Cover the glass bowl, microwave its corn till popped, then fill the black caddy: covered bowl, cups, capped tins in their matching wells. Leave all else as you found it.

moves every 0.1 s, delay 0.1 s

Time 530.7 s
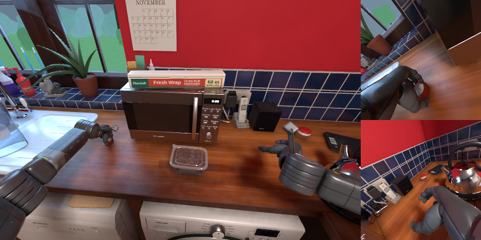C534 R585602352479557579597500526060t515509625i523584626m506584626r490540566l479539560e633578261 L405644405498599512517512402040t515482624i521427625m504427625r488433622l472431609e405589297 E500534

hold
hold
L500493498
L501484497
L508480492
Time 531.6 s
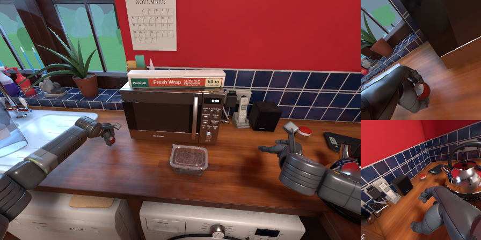C534 R585602352479557579597500526060t515509625i523584626m506584626r490540566l479539560e633577261 L414637397498599512517512402040t515482624i521428625m504428625r488434622l472432609e396589290 E500534

L539499475e496507493
L542499479e502507498
L544499482e508507503
L545498487e513507507
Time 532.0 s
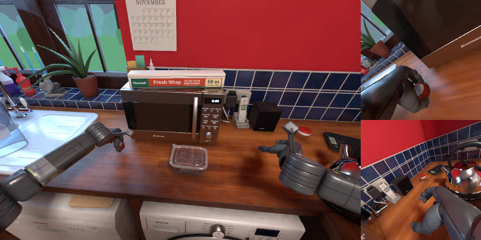C534 R585602352479557579597500526060t515509625i523584626m506584626r490540566l479539560e633578262 L431638387498599512517512402040t515482624i521428625m504428625r488434622l472432609e396593289 E500534

L545499490e518507511
L546499492e521507513
L546498493e523506513
L546499493e525506513
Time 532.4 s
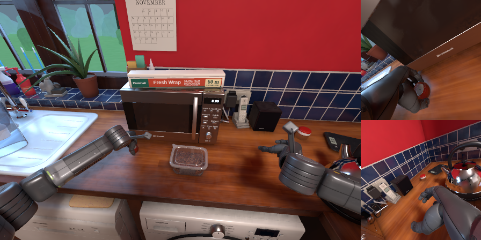C534 R585602352479557579597500526060t515509625i523584626m506584626r490540566l479539560e632578262 L452638383498599512517512402040t515482624i521428625m504428625r488434622l472432609e404595294 E500534

L545498493e527505513
L542499493e526505512
L535500494e524505510
L526504495e518505506
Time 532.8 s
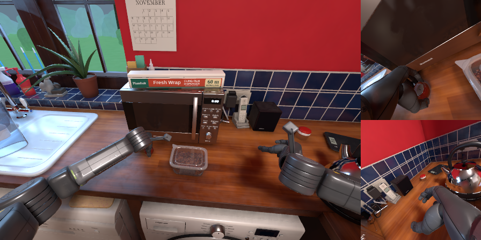C534 R585602352479557579597500526060t515509625i523584626m506584626r490540566l479539560e632578262 L468638381498599512517512402040t515482624i521428625m504428625r488434622l472432609e415598298 E500534

L515508497
L507512498
L501513499
L500510498
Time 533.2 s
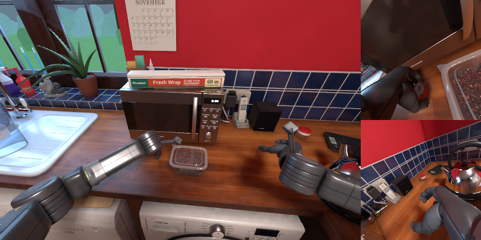C534 R585602352479557579597500526060t515509625i523584626m506584626r490540566l479539560e632578262 L474642380498599512517512402040t515482624i521428625m504428625r488434622l472432609e418600299 E500534

L499504498
L499500499
hold
hold
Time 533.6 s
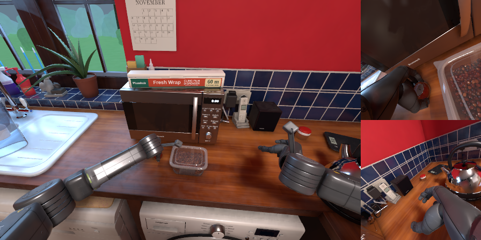C534 R585602352479557579597500526060t515509625i523584626m506584626r490540566l479539560e632578262 L474644380498599512517512402040t515482624i521428625m504428625r488434622l472432609e418601298 E500534

hold
hold
L498498500
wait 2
L499499499
hold
Lt501489499i499507499m501505499
Lt500496500i500502500m500502500
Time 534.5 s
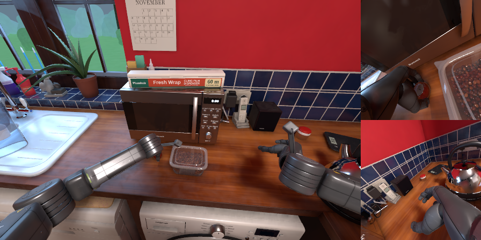C534 R585602352479557579597500526060t515509625i523584626m506584626r490540566l479539560e632578262 L474644380498599512517512402040t515482624i521428625m504428625r488434622l472432609e418601298 E500534

Lt500501500i500499500m500499500r500499500l500499500
Lt500501500m500498500r500498500l500498500
Lt500501500i500498500m500498500r500497500l500497500
Lt500502500i500498500m500497500r500497500l500497500
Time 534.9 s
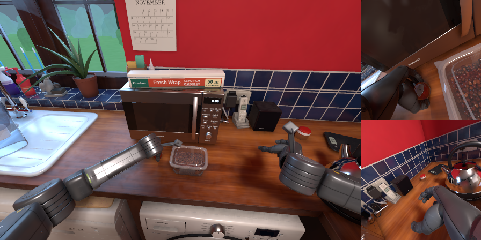C534 R585602352479557579597500526060t515509625i523584626m506584626r490540566l479539560e632578262 L474644380498599512517512402044t515485625i521426625m504426626r488432622l472430609e418601298 E500534

Lt500505500i500493500m500494500r500493500l500493500
Lt500509500i500489500m500489500r500484500l500483500
Lt500513500i500485500m500485500r500484501l500479498
Li500488500m500488500r500482500l500483498
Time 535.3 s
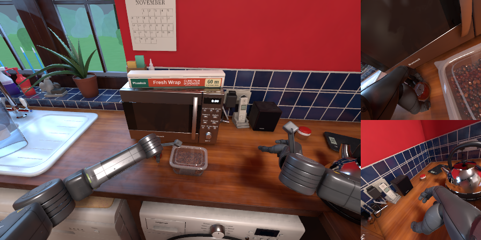C534 R585602352479557579597500526060t515509625i523584626m506584626r490540566l479539560e632578262 L474644380498599512517512402063t515493625i522415626m504415626r488418622l472414609e418601298 E500534

hold
hold
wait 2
L499497499
L499487499
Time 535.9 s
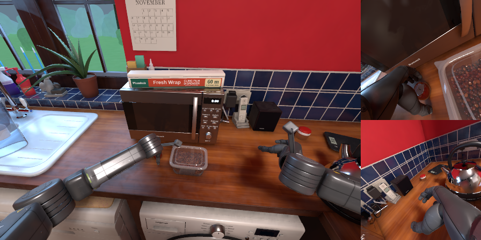C534 R585602352479557579597500526060t515509625i523584626m506584626r490540566l479539560e632578262 L474644380498599512517512402076t515499625i522408626m504408626r488407622l472406607e418601299 E500534

L498475499501499499500
L491465495502496497500
L484463491504492494500e481491496
L477470487506489491500
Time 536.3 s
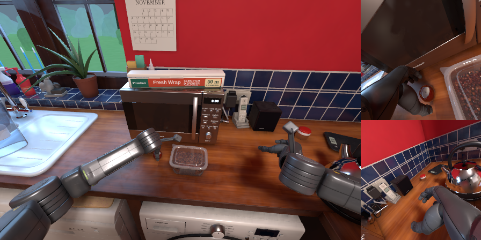C534 R584602352479557579597500526060t515509625i523584626m506584626r490540566l479539560e632578261 L472633379500599514521513403076t515499625i522408626m504408626r488407622l472406607e414597298 E500534

L472479486508487489500
L470486484508487489500
L471486485508487489500
L472486485508487489500
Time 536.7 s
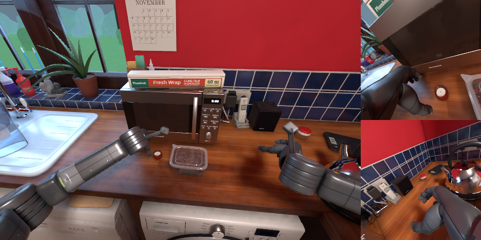C534 R585602352479557579597500526060t515509625i523584626m506584626r490540566l479539560e632578262 L462625374512596526540519410076t515499625i522408626m504408626r488407622l472406607e403599290 E500534

L472486485508486488500
L472486484508486488500e478502479
L472486484508486489500e479500479
L472486485508487489500
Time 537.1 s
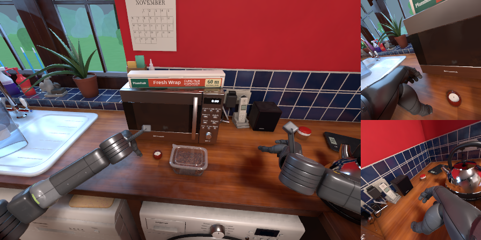C534 R585602352479557579597500526060t515509625i523584626m506584626r490540566l479539560e632578262 L451619369521589540560521423076t515499625i522408626m504408626r488407622l472406607e394601281 E500534

L472486485508487489500
L473486485508486489500
L473486485508486489500
L473486485508486489500
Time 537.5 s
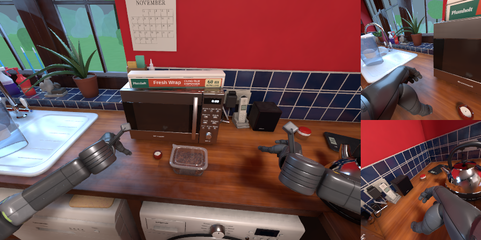C534 R585602352479557579597500526060t515509625i523584626m506584626r490540566l479539560e633578262 L439613363525580555577518439076t515499625i522408626m504408626r488407622l472406607e387601272 E500534

L473487485508487489500e484496479
L473487485508487488500e485494480
L473487485508487489500e487495481
L475487486507487489500e489496482
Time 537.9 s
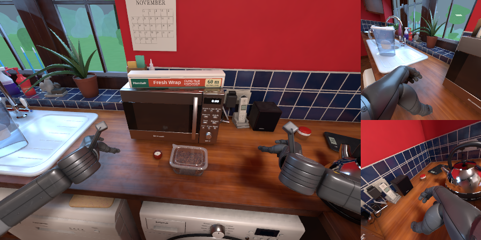C534 R585602352479557579597500526060t515509625i523584626m506584626r490540566l479539560e633578262 L428607358526568568590510457076t515499625i522408626m504408626r488407622l472406607e381600264 E500534

L477488487507488490500e491495484
L482490490505490492500
L488494493504493495500
L494496497
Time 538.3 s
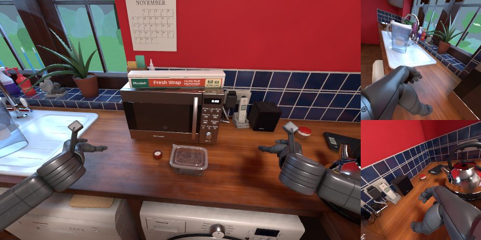C534 R585602352479557579597500526060t515509625i523584626m506584626r490540566l479539560e633578262 L419602354522559578596501473076t515499625i522408626m504408626r488407622l472406607e378598258 E500534

L498498499
hold
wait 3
L501500500
hold
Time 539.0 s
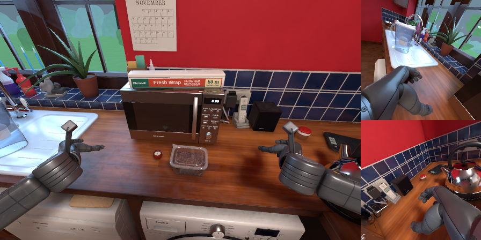C534 R585602352479557579597500526060t515509625i523584626m506584626r490540566l479539560e633578262 L418602353521557579597500474076t515499625i522408626m504408626r488407622l472406607e378598258 E500534

L501500500
hold
hold
hold
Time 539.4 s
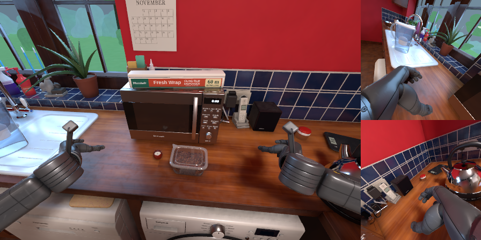C534 R585602352479557579597500526060t515509625i523584626m506584626r490540566l479539560e633578262 L419602353521557579597500474076t515499625i522408626m504408626r488407622l472406607e378598258 E500534

hold
hold
hold
hold
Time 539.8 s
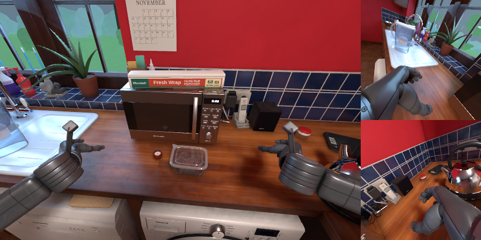C534 R585602352479557579597500526060t515509625i523584626m506584626r490540566l479539560e633578262 L419602353521557579597500474076t515499625i522408626m504408626r488407622l472406607e378598258 E500534

done
